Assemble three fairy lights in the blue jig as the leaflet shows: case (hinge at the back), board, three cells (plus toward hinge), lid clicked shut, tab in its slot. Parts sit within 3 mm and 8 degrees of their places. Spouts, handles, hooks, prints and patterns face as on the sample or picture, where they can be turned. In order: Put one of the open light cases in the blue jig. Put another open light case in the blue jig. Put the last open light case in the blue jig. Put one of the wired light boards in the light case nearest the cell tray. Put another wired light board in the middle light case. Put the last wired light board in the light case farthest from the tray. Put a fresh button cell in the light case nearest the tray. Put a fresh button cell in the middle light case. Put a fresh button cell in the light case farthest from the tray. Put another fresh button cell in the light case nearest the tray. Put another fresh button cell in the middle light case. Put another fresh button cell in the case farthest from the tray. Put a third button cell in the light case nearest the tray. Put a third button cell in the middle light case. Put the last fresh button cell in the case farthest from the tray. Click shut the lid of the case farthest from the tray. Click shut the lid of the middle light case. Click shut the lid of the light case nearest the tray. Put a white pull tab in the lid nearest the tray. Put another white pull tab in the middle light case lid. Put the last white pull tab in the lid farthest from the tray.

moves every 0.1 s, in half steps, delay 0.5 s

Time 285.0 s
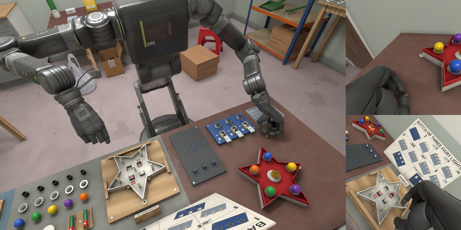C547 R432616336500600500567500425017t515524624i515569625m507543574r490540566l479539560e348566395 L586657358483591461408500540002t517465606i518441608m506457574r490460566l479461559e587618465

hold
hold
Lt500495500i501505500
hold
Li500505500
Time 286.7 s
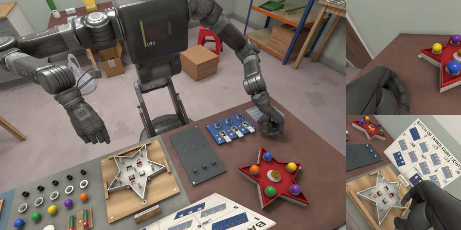C547 R432616336500600500567500425017t515524624i515569625m507543574r490540566l479539560e348565395 L586655357483591462409500541000t517462606i519446608m506457570r490460563l479461557e587617464

L418498509494536494500
L419496506492536495500
L418498509493536497500
L424498508493534497500e501498502
L432500508493530497500
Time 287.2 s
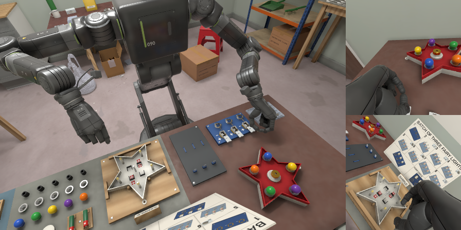C547 R432616336500600500567500425017t515524624i515569625m507543574r490540566l479539560e348566395 L575649358480591463417504555000t517462606i519446608m507457569r490459561l479460555e589616466

L448502504494524499500
L469504503496516500500
L489504502
L498502501
hold
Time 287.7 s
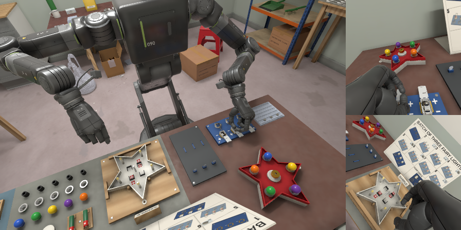C547 R432616336500600500567500425017t515524624i515569625m507543574r490540566l479539560e348565395 L551649361472590466442512580000t517462606i519446608m507457569r490459561l479460555e588617467

hold
hold
hold
hold
hold
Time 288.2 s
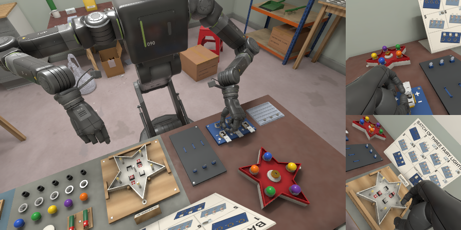C547 R432616336500600500567500425017t515524624i515569625m507543574r490540566l479539560e348565395 L543650361468589466452516586000t517462606i519446608m507457569r490459561l479460555e587618467

hold
L503500501
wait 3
L496500498
L491502496
L486506497
L486510497
L489512498
L497510499
L501508502
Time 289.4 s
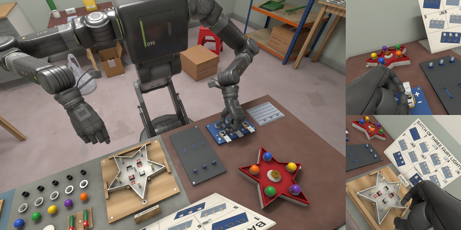C547 R432616336500600500567500425017t515524624i515569625m507543574r490540566l479539560e348565395 L543650361468589466452516586000t517462606i519446608m507457569r490459561l479460555e587618467

L503506501
L502506499
L502504499
L502502499
hold
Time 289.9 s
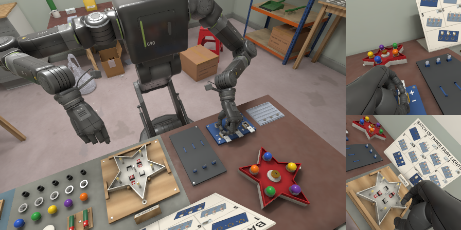C547 R431616336500600500567500425017t515524624i515569625m507543574r490540566l479539560e348565395 L540652360468589466452516586000t517462606i519446608m507457569r490459561l479460555e584621466

L500500500
hold
hold
hold
Lt500498499i500501499
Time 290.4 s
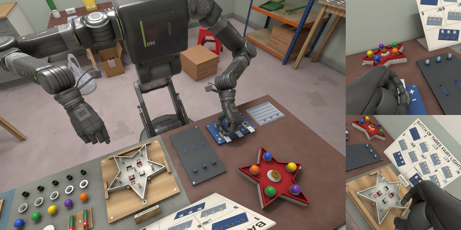C547 R432616336500600500567500425017t515524624i515569625m507543574r490540566l479539560e348565395 L540654360468589466452516586000t517462606i519446608m507457569r490459561l479460555e584621466

Lt500501500i500501500
L503498501i500499500
L503494501t500502500
L504488500i500498500
L508484502500502500500t500499500i500498500m500500502r500500502l500500502
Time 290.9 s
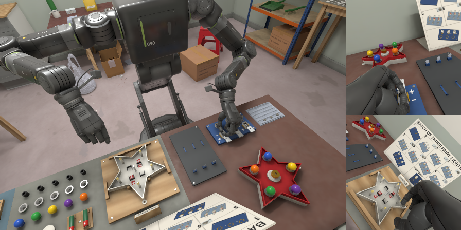C547 R432616336500600500567500425017t515524624i515569625m507543574r490540566l479539560e348565395 L540654360468589466452516586000t517462606i519446608m507457569r490459561l479460555e584621466

L513482506t500499500r500501503
L518482505m500499503l500500503
L515488505m500500502r500500502
L508494502m500500502r500500502
Lm500500502r500500502l500500501
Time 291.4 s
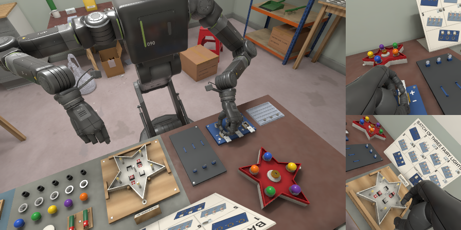C547 R432616336500600500567500425017t515524624i515569625m507543574r490540566l479539560e348565395 L540652360468589466452516586000t517464606i519445608m507457569r490459561l479460555e584621466

Lm500500502
Lr500500501l500501501
hold
hold
L503494501t500504500i499495500
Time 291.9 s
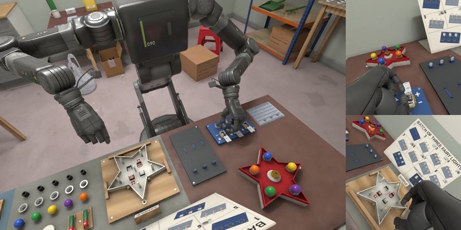C547 R432616336500600500567500425017t515524624i515569625m507543574r490540566l479539560e348565395 L543649361468589467453515587000t517463606i519443608m507456572r490460565l478460558e587618467

L507488503502502499500
L517486504502510499500t500504500
L526488507502518496500
L539496513506526494500
L548500517507534493500
L553502516506538491500
L553502516504538491500
L554504518504538491500
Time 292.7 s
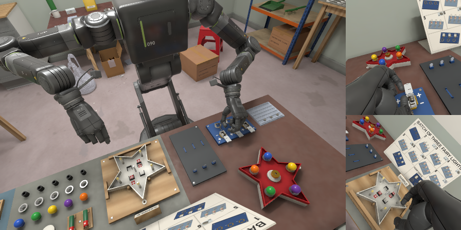C547 R431616336500600500567500425017t515524624i515569625m507543574r490540566l479539560e348565395 L544648361467589468456515588004t517466606i518439608m507456574r490460566l478461559e589616467

L554504518504536491500
L554504518504536491500
L551504517504538491500
L551504517502538489500
L551504517501538490500
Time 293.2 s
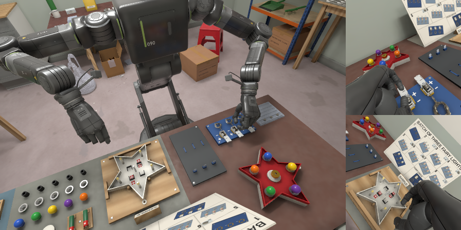C547 R432616336500600500567500425017t515524624i515569625m507543574r490540566l479539560e348565395 L555648365467592481481513597005t517467606i518439608m507456574r490460566l478461559e599600471

L549502518500540488500
L549502518498540489500
L549504518498538489500
L549506518498538489500
L551504517498538489500
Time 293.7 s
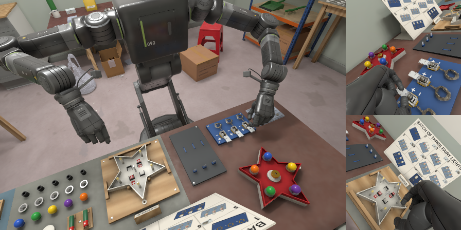C547 R432616336500600500567500425017t515524624i515569625m507543574r490540566l479539560e348565395 L571650371472596496519510598005t517467606i518439608m507456574r490460566l478461559e602592471

L549504518498538489500
L551504520495538489500
L551504520494538490500e501494478
L551504520495538492500
L552504519494538490500
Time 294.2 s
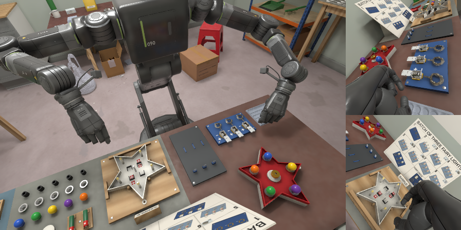C547 R432616336500600500567500425017t515524624i515569625m507543574r490540566l479539560e348565395 L585651376482598503552507585005t517467606i518439608m507456574r490460566l478461559e602592469

L548506520494536490500
L544508517495532492500
L535510514496524493500
L523514509498518497500
L510512505499510498500
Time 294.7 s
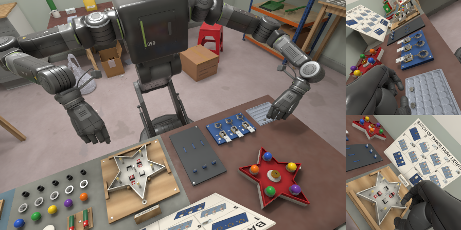C547 R432616336500600500567500425017t515524624i515569625m507543574r490540566l479539560e348566395 L599652381491600503579505561005t517467606i518439608m507456574r490460566l478461559e602592463

L503510501
hold
hold
hold
hold
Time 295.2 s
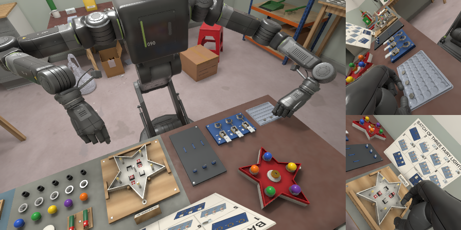C547 R432616336500600500567500425017t515524624i515569625m507543574r490540566l479539560e348565395 L609655385498600500592502539005t517467606i518439608m507456574r490460566l478461559e600593457

hold
L498498501
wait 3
L498498504
L497500507
L496502509
L496506509
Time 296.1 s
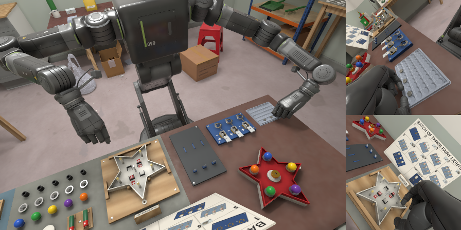C547 R432616336500600500567500425017t515524624i515569625m507543574r490540566l479539560e348565395 L610657385498600500593502538005t517467606i518439608m507456574r490460566l478461559e600593457

L498506508
L499506506
L499506503
L498508501
hold
L500502500
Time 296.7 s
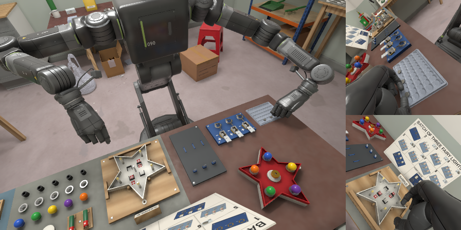C547 R432616336500600500567500425017t515524624i515569625m507543574r490540566l479539560e348565395 L609658387498600500593502538005t517467606i518439608m507456574r490460566l478461559e600594459

L500502500
hold
hold
hold
Lt500497501i500504500
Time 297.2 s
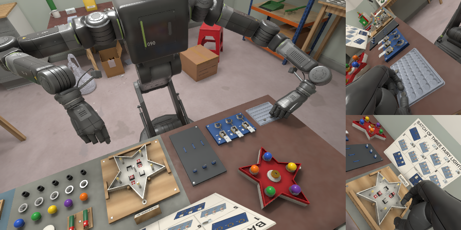C547 R432616336500600500567500425017t515524624i515569625m507543574r490540566l479539560e348565395 L609659387498600500593502537005t517467606i518439608m507456574r490460566l478461559e600594459

Lt500496501i501505500
Li501505500
Lt500498500i501505500
Lt500501499i500502498l501500500
Lt500500498i500503497m500500498r500499498l501500498
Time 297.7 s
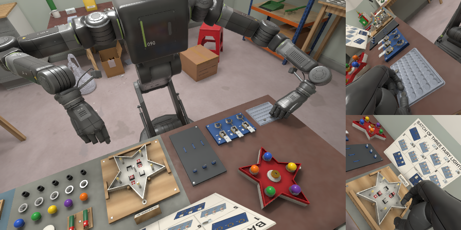C547 R432616336500600500567500425017t515524624i515569625m507543574r490540566l479539560e348565395 L609660387498600500593502538004t517467606i518439608m507456574r490460566l478461559e600594459

Lt500498498i500504497m500500497r500500497
L500498500i501503499m500500497l500500497
L500494500m500500497r500500497
L500488500
L497480499500498500500t501497499i500503499m500500497r500499498l500499498
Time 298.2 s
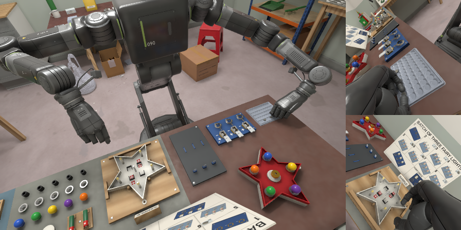C547 R432616336500600500567500425017t515524624i515569625m507543574r490540566l479539560e348565395 L609660387498600500593502538000t517465606i519443608m507456574r490460566l479461559e600594459

L490476492504492502500
L483478485510484505500
L473486477516476507500
L469492473518470510500
L466496469519468512500r500499499
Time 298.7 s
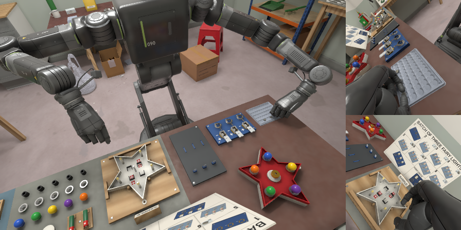C547 R432616336500600500567500425017t515524624i515569625m507543574r490540566l479539560e348566395 L609658387498600500593502538000t517465606i519443608m507456569r490460562l479461556e600594459

L467498471517468513500
L467498471517468513500e494500480
L469498473517468515500
L469496473515468516500
L467498474515470516500
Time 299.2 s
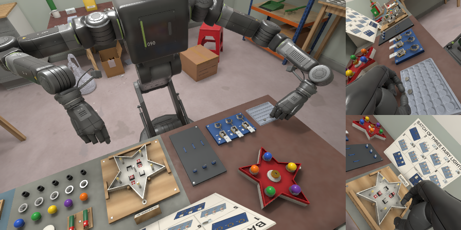C547 R432616336500600500567500425017t515524624i515569625m507543574r490540566l479539560e348565395 L603655382491599511583502555000t518465606i518444608m507456567r490459561l478460554e600594457

L470498474513470518500
L469498473512468519500
L470498474512468519500
L471498476509470518500
L473502479508472516500
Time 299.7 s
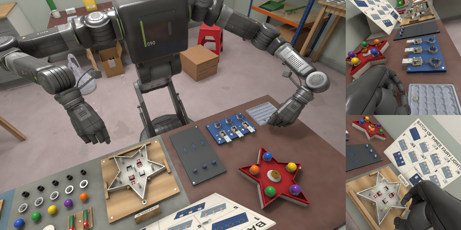C547 R432616336500600500567500425017t515524624i515569625m507543574r490540566l479539560e348565395 L593654375473594521563501577000t518465606i518444608m507456567r490458560l478460554e598595452

L478506483506478513500
L486508490503488508500
L495508496500494504500
L500504500
hold
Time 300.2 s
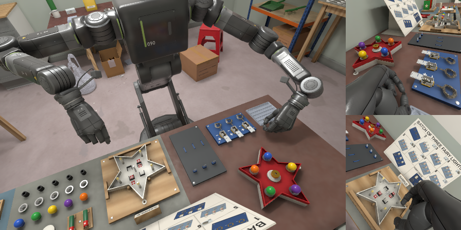C547 R432616336500600500567500425017t515524624i515569625m507543574r490540566l479539560e348565395 L584654368452585520539500592000t518465606i518444608m507456567r490458560l478460554e596598450

hold
hold
hold
L497504502
L495508503
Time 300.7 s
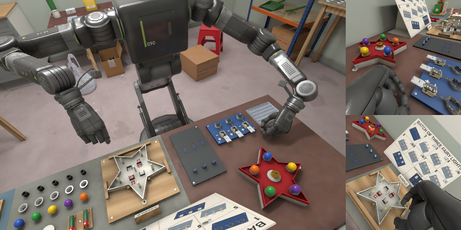C547 R432616336500600500567500425017t515524624i515569625m507543574r490540566l479539560e348565395 L582656365445582518531500595000t518465606i518444608m507456567r490458560l478460554e595600451

L492510505
L492508505
L492504503
L492500503
hold
L495498503
L495500503
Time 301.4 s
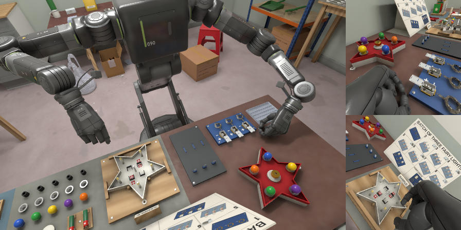C547 R432616336500600500567500425017t515524624i515569625m507543574r490540566l479539560e348565395 L581657366445582518531500595000t518465606i518444608m507456567r490458560l478460554e595601451

Lt500498499
L497500502
L496500500t500497499
L497500502
hold
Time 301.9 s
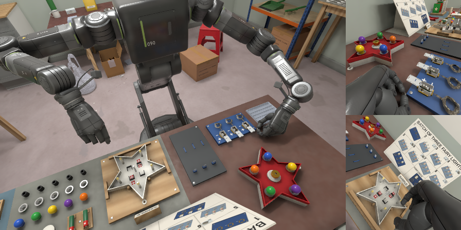C547 R432616336500600500567500425017t515524624i515569625m507543574r490540566l479539560e348565395 L579658367445582518531500595001t518466606i518443608m507456567r490458560l478460554e595602452

hold
hold
L503498501
L508496497
L512496490500502500500
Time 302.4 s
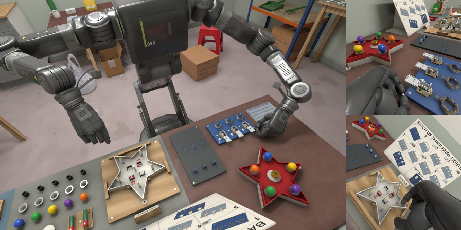C547 R432616336500600500567500425017t515524624i515569625m507543574r490540566l479539560e348565395 L578659367445582518531500595000t518465606i518444608m507456567r490458560l478460554e595602453

L516498485500504500500
L519498478500506500500
L519498474501508502500
L518498472501508502500
L515500474500508500500
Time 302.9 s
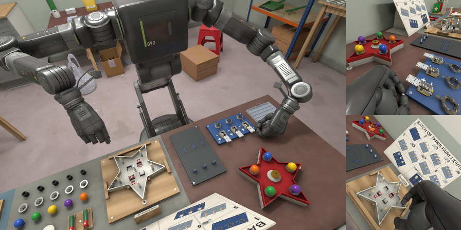C547 R432616336500600500567500425017t515524624i515569625m507543574r490540566l479539560e348565395 L579658366445582518531500595000t518465606i518444608m507456567r490458560l478460554e595602452

L510502482500506500500
L506502491500504500500
L503502498
L503500501
L501500502
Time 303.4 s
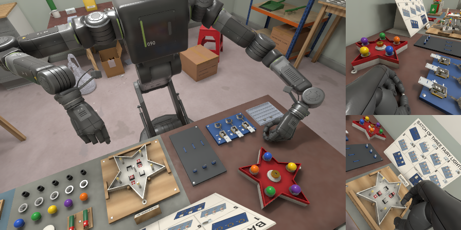C547 R432616336500600500567500425017t515524624i515569625m507543574r490540566l479539560e348565395 L584658360445581522537500593000t518465606i518444608m507456567r490458560l478460554e590601440

hold
hold
Lt500498499i500501499
Lt500499500i500501500
Lt500501500i500499500
Lt500502500i500498500
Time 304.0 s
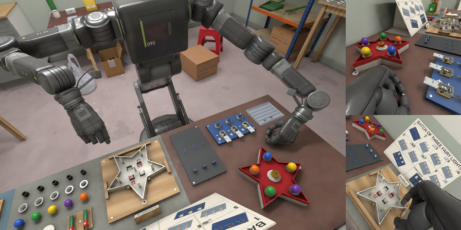C547 R432616336500600500567500425017t515524624i515569625m507543574r490540566l479539560e348565395 L585659358446581523539500592000t518465606i518444608m507456567r490458560l478460554e586599431

Lt500503500i500497500
hold
Lt500500501i499497500m500500503r500500502l500500502
Lt500499500m500500505r500502503l500501504
Lm500500505r500502504
L498496501m500500502
